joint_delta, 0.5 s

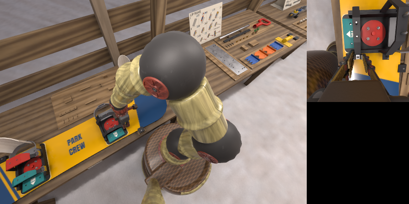R joints -21 -13 44 121 13 25 -76, 349 152 87, 2 10 -99, 100 -8 1, 30. Torso joints 220. Base. Camera 27 155 865, 38 -28 -88, -59 -81 0

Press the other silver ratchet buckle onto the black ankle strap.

R499496493503494510507510 B500500500
